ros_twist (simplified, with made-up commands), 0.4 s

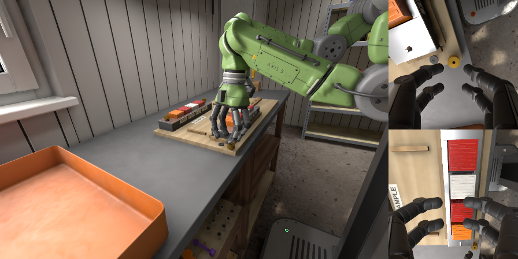R 405 -5 963, 0 0 -100, -100 1 0, 28, tips 19 -22 131, 18 22 131, -18 22 131, -18 -23 131. L 344 212 920, 5 11 -99, -93 37 0, 30, tips 18 23 147, 18 -23 147, -18 -23 147, -18 23 147. Base. Camera 156 652 1152, 52 -75 -40, -83 -55 -6

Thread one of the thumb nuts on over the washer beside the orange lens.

right_twist: {linear: {x: 0.002, y: 0.000, z: -0.001}, angular: {x: 0.00, y: 0.00, z: 0.00}}
right_gripper: {position: 0.028}
right_thumb: {thumb_x: 0.000, thumb_y: 0.000, thumb_z: 0.000}
right_index: {index_x: 0.000, index_y: 0.000, index_z: 0.000}
right_middle: {middle_x: 0.000, middle_y: 0.000, middle_z: 0.000}
right_ring: {ring_x: 0.000, ring_y: 0.000, ring_z: 0.000}
left_twist: {linear: {x: 0.000, y: -0.002, z: -0.016}, angular: {x: 0.00, y: 0.00, z: 0.00}}
left_gripper: {position: 0.031}
left_thumb: {thumb_x: 0.000, thumb_y: 0.000, thumb_z: 0.000}
left_index: {index_x: 0.000, index_y: 0.000, index_z: 0.000}
left_middle: {middle_x: 0.000, middle_y: 0.000, middle_z: 0.000}
left_ring: {ring_x: 0.000, ring_y: 0.000, ring_z: 0.000}
cmd_vel: {linear: {x: 0.000, y: 0.000}, angular: {z: 0.000}}
